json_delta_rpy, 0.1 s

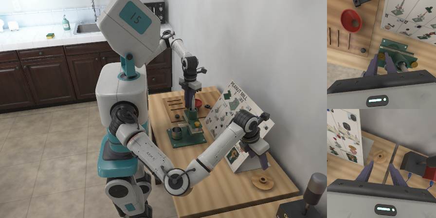R 573 -334 181, 39 16 -91, 36 -93 0, 60. L 368 130 151, 0 0 -100, 54 -84 0, 25. Base. Camera 171 -1033 924, 4 83 -56, 100 -7 -3

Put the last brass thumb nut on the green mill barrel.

{"left": {"position": {"x": 0.3, "y": 0.0, "z": -0.1}, "rotation": {"roll": 0.0, "pitch": 0.1, "yaw": -11.0}, "grip": 0.00}}
